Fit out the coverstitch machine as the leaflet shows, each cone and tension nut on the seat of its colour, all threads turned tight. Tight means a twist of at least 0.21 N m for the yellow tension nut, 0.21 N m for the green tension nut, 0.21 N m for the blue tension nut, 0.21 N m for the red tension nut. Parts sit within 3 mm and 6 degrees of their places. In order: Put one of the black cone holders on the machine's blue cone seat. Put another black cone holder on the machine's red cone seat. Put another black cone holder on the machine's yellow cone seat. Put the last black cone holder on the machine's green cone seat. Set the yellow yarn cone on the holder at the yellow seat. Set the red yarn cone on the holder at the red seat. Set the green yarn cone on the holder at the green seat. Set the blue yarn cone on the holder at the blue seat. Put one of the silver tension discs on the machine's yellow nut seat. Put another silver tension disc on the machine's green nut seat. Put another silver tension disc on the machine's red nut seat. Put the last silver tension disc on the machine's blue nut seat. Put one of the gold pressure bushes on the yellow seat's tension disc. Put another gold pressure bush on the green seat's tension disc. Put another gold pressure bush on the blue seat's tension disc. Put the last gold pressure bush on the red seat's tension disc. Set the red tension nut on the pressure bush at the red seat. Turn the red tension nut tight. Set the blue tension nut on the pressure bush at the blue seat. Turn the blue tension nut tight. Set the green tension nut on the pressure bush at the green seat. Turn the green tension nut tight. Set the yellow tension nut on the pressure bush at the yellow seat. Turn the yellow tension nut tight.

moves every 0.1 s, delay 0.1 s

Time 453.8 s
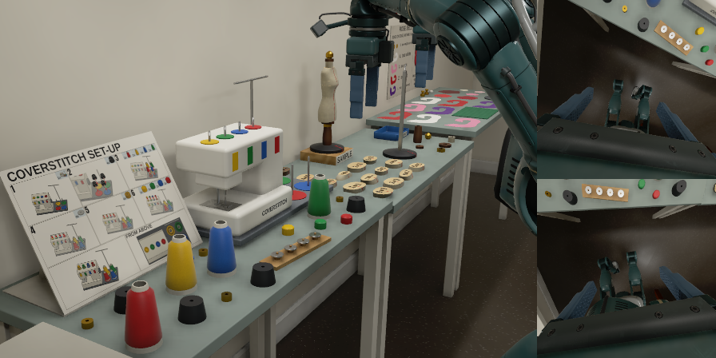C517 R582548572501600500537500593110e641511616 L542552522500600500537500593110e566512452

hold
R500498500 L500498500
R500492500e500492500 L500492500e500492500
R500484500e500483500 L500484500e500483500
R500477500e500478500 L500477500e500478500
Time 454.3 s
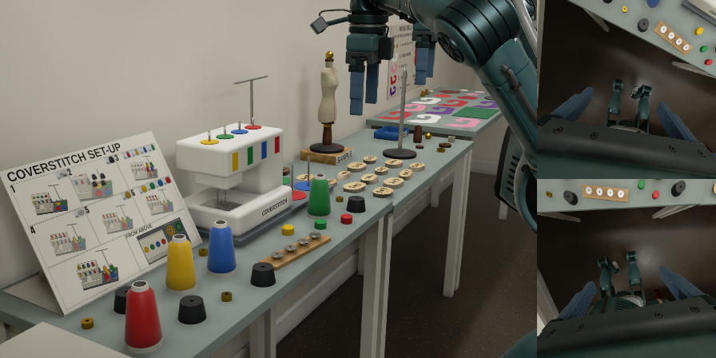C517 R582544572501600500537500593110e641507616 L542549523500600500537500593110e566508452

R500474500e500478499 L500474500e500478501
R500474500e499478499 L500475500e501478501
R500478500e500479500 L500479500e500479500
R500480500e500479500 L500479500e500479500
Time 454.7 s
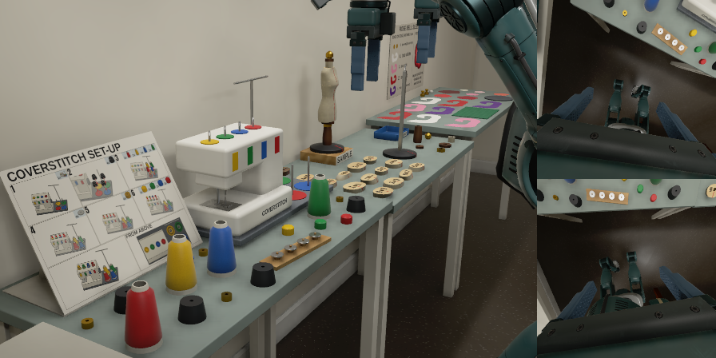C517 R582533572501600500537500593110e640498615 L542538522499600500537500593110e566499452

R500481500e500479500 L500480500e500480500
R500480500e500479500 L500479500e500479500
R500480500e500479500 L500480500e500479500
R500483500e500480501 L500483500e499479499
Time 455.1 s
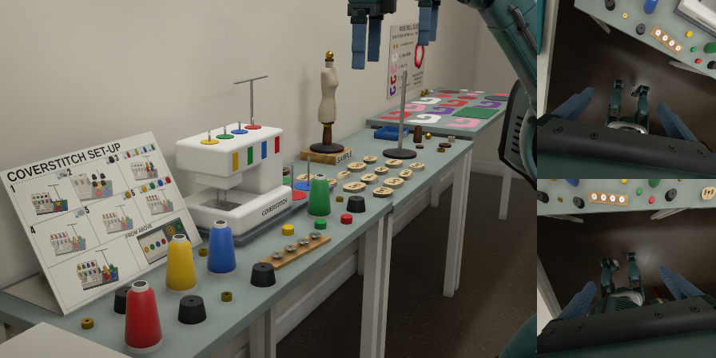C517 R582525572501600500537500593110e640489615 L542529522500600500537500593110e566490452

R500491500e500486502 L500491500e499485498
hold
hold
hold
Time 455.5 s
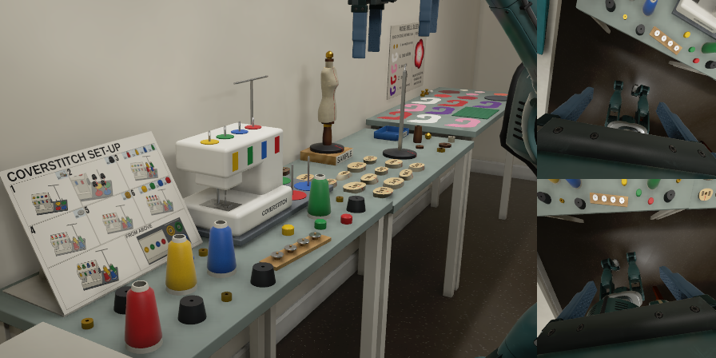C517 R582523572501600500537500593110e640486616 L542527522500600500537500593110e566487452

hold
hold
L500500499
L497502495
L492506489500499500500
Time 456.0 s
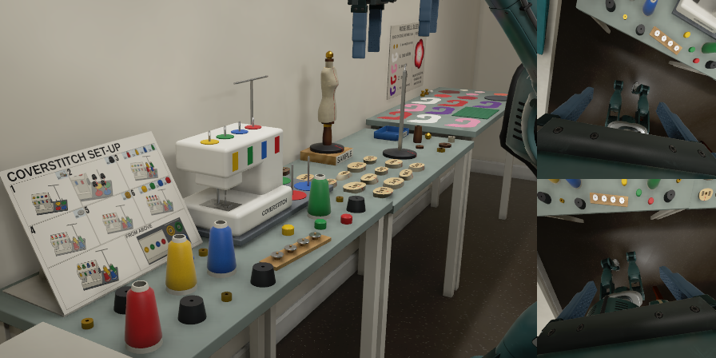C517 R582523572501600500537500593110e640486616 L542527522499600500537500593110e565487451

L488512481
L485516474500498499500e489517476
L482521467e487523470
L480527462501498499500e488527465
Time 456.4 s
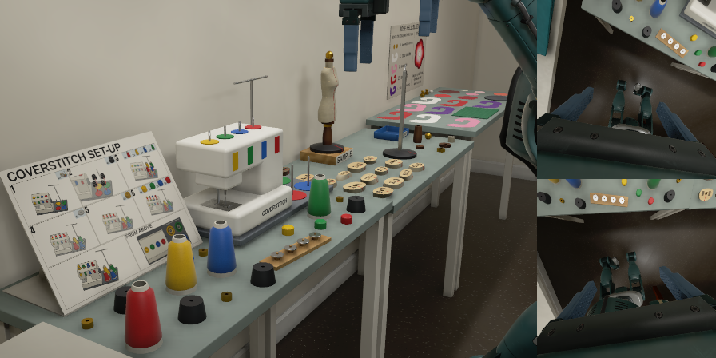C517 R582523572501600500537500593110e640486616 L535534511500600500535500594110e561493442

L481531457500497499500e492530461
L483535454500496499500e494535459
L487539453500497500500e498538458
L491540454500497500500e503539459
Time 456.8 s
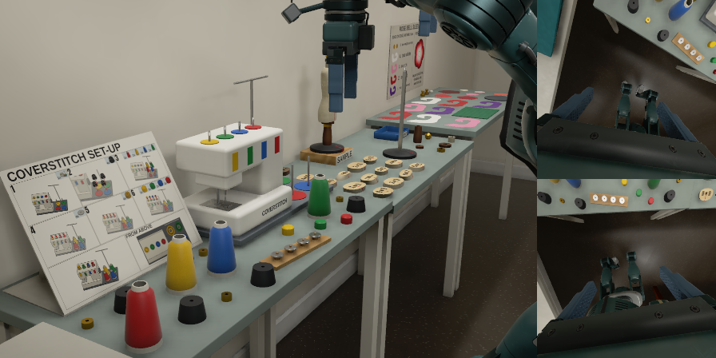C517 R582523572501600500537500593110e640486616 L528549492501600501530499595110e559508424

L495541454500496500500e508539461
L498540457500496500500e511539464
L502538461499497500500e514536468
L505534466499497500500e516532473
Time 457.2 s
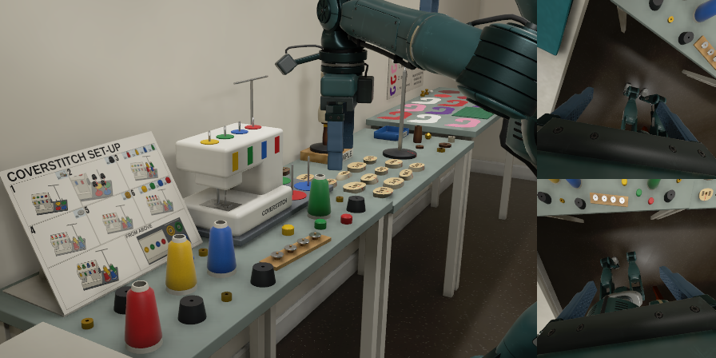C517 R582522572501600500537500593110e640486616 L526566474501600501525499597110e563524409

L506529471499497500500e516529477
L506523477500497500500
L506519482
L505513488499499501500
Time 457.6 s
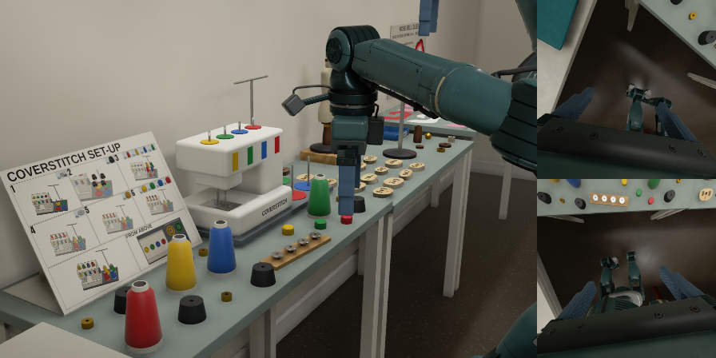C517 R582522572501600500537500593110e640486616 L529576463501600501521499598110e569534401

L503506494499499501500
hold
hold
hold
hold
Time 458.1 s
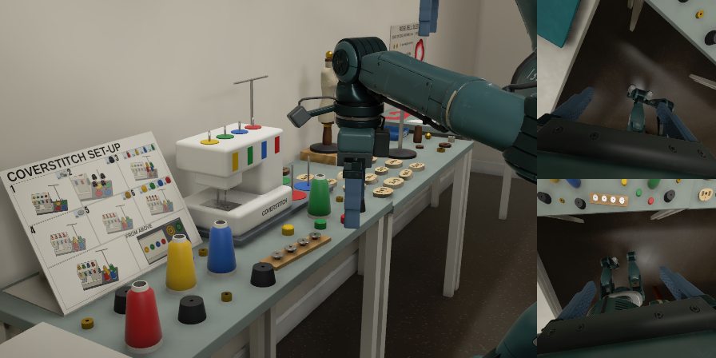C517 R582523572501600500537500593110e640486616 L530578462500600500520500598110e571536399

R498502501
R496505503499499500500
R493509505e493508508
R491513507499498500500e489512510
R488517508498498499500e488515512
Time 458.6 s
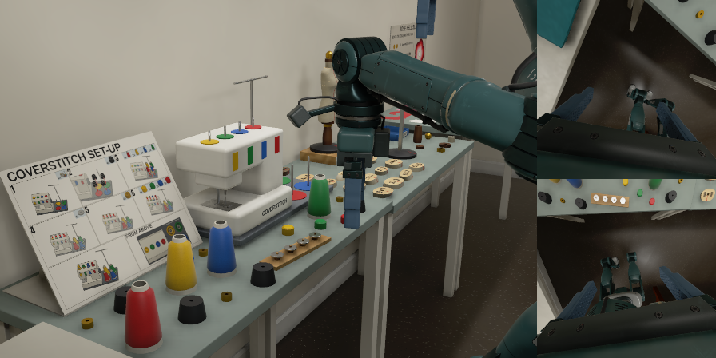C517 R580524573501600499536501593110e639487617 L530578462500600500520500598110e571536400

R486520510497497500500e487517514
R485523511497497500500e486520516
R484527512497498500500e486524517
R483531513497498500500e486528518
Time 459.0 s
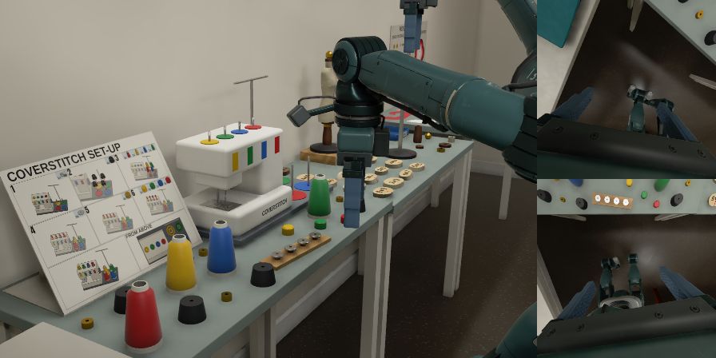C517 R574534578502600495532504595110e632497625 L530578462500600500520500598110e571536400

R483535514496498501500e487531519
R483538516496498501500e488535519
R484541517496499501500e490537518
R485544517496499501500e492540518
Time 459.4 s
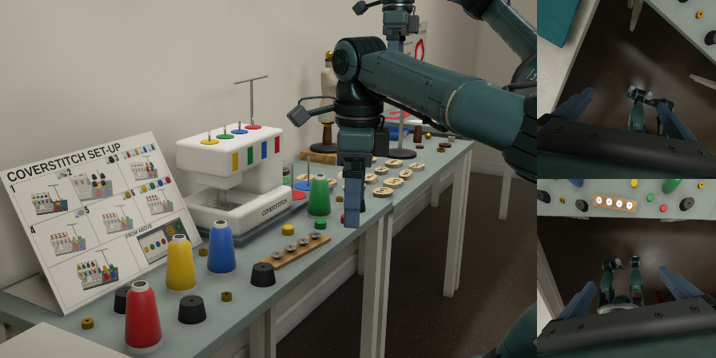C517 R567549584501599489529510595110e627511633 L530578462500600500520500598110e571536400

R487546518497500501500e495541517
R490549519497501502500e500542516
R493551519e504543515
R497551520498501501500e507542513
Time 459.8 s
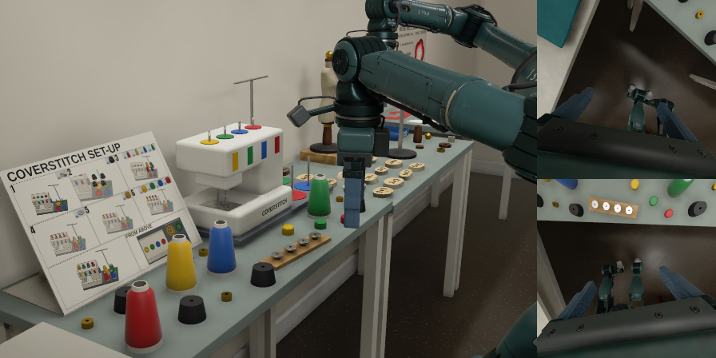C517 R562570592499599484529515594110e627529640 L530578462500600500520500598110e571536400

R499551520499502501500e510540511
R503552521500503501500e514540510
R506551522501503501500e517537509
R510549522502503501500e520534506
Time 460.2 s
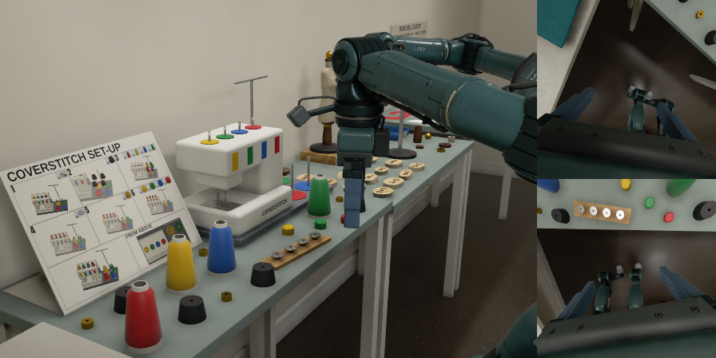C517 R563591600498599483532517593110e632546644 L530578462500600500520500598110e571536400

R513548521503502500500e521531505
R516545521503502500500e521527503
R517543521504502500500e522525502
R518538520504502499500e523519502
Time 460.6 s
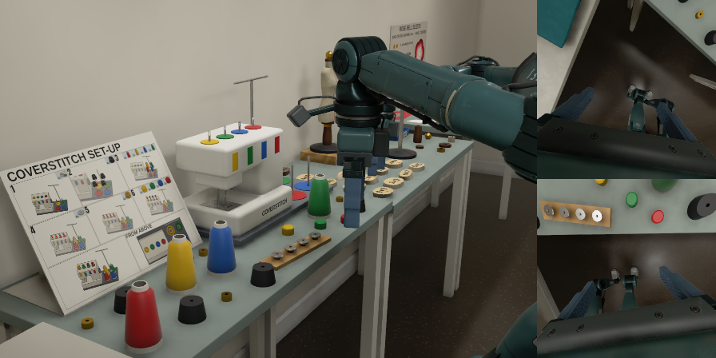C517 R568611609497599487535513593110e641558645 L530578462500600500520500598110e571536400

R520534519504502499500e522515501
R520530518505501499500e520513500
R519526516505500499500e518510500
R518523514504500499500e517507500
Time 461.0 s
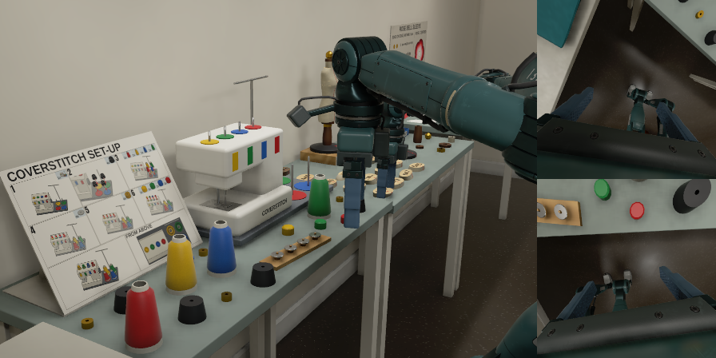C517 R577625617498600493537507593110e650564645 L530578462500600500520500598110e571536400

R516519512504500499500e514505500
R513515510503500499500e511505499
R511511508503500499500e509504499
R508508506e505503499
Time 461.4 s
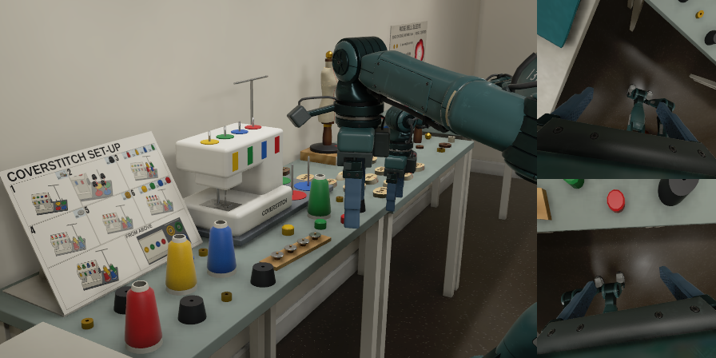C517 R583633622499600498537502593110e655566645 L530578462500600500520500598110e571536400

R505505503
hold
hold
hold
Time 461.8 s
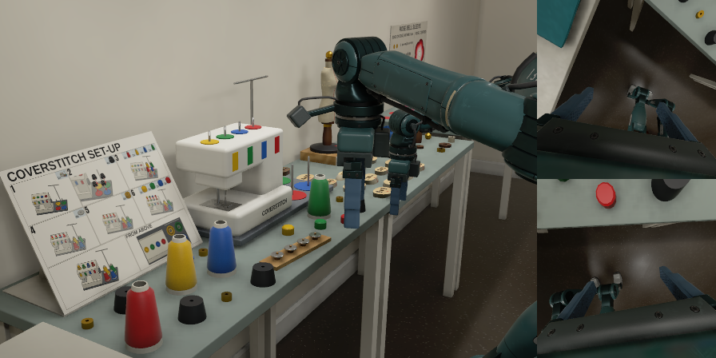C517 R585635623500600500537501593110e656566645 L530578462500600500520500598110e571536400

B502500499
B511499494
B524497486
B539494478
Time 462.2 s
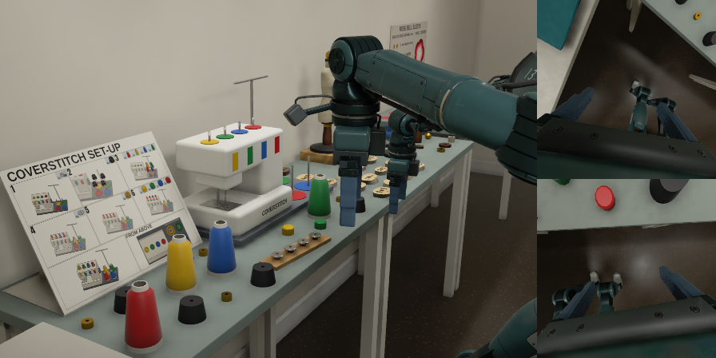C517 R583634626499600500538500592110e654566647 L525577465499600500522500598110e565536403

R499501502500500499500 B550492472
R499501501 B557491469
B561491466
B560491466
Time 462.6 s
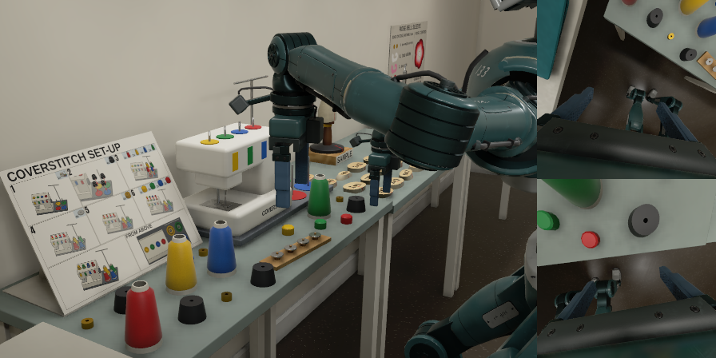C517 R574635643500600500546500589110e646566658 L501578489500600500530500595110e536536423

B556491469
B547492474
B536495480
B521497487
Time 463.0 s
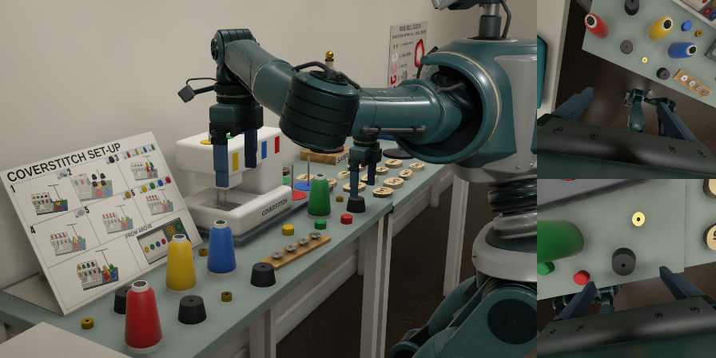C517 R566635660500600499553500585110e640566668 L482578512500600500538500593110e511536443

hold
hold
hold
R500500500
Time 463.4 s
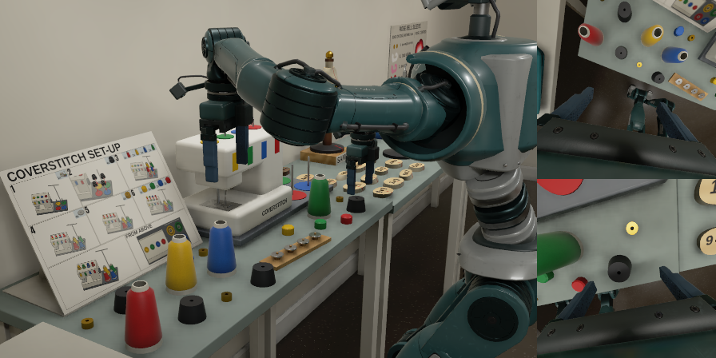C517 R566635661500600500554500584110e640566669 L481578513500600500539500592110e509536445

hold
hold
R498500500500500500460
R495500500500500500460
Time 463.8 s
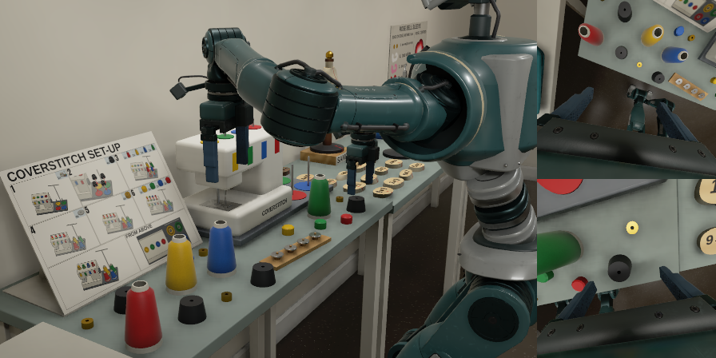C517 R566635661500600500554500584110e640566669 L481578514500600500539500592110e509536445

R493500500500500500460
R494499500500499500465
R496500500
hold
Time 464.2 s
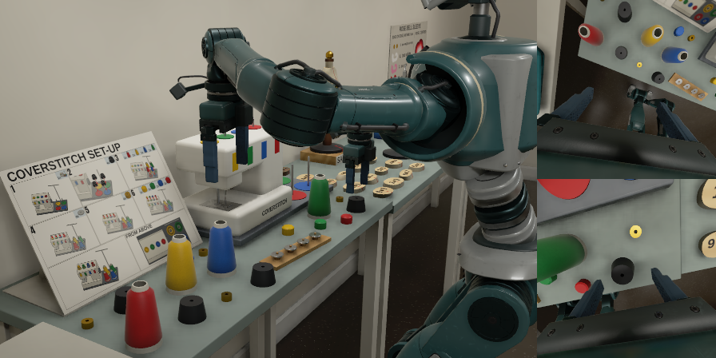C517 R564635661500600500553500585074e637567669 L480578514500600500539500592110e509536445

hold
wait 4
R501500500
hold
hold
